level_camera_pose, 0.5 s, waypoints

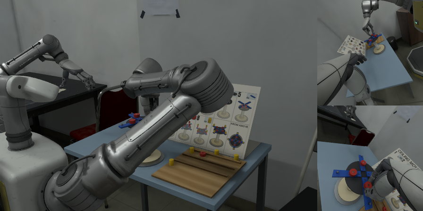R -58 425 1135, -1 100 -1, 4 1 100, 8, tips 16 34 133, 16 68 135, 7 48 68, -11 47 60. L -411 377 1431, 0 100 -1, -93 0 38, 104, tips 6 35 118, 25 -136 118, 7 -137 118, -12 -138 114. Base. Camera 611, -1 31 95, 100 5 0
R485606534499600499504501600008t500500500i500500500m500500500r500500500 L397594608500600499407500538104t500500500i500500500m500500500r500500500 B500500500

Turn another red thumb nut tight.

R485606534499600500591501542000t500512497i503484495r500499500 L397594608500600500407500538104
